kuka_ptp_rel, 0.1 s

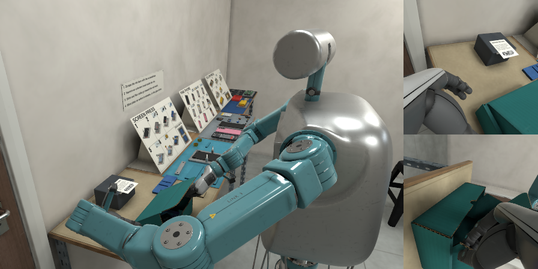R joints 49 34 -84 122 -5 -50 -8, 437 -7 93, 83 0 -56, -2 100 -2, 0, tips 15 36 123, 21 48 124, 5 50 122. L joints 67 51 -72 71 114 -58 17, 530 240 117, -41 -66 -63, -90 18 40, 90, tips 15 6 124, 22 -100 125, 4 -99 125. Torso joints 342. Base. Camera 109 790 702, 29 -87 -39, -95 -33 3

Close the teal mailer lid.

R: PTP_REL {A1 0.03, A2 0.01, A3 0.01, A4 0.05, A5 0.03, A6 -0.04, A7 -0.01}
L: PTP_REL {A1 1.30, A2 -1.52, A3 -2.15, A4 -3.56, A5 3.23, A6 -0.49, A7 3.26}
L: GRIP(90.5)
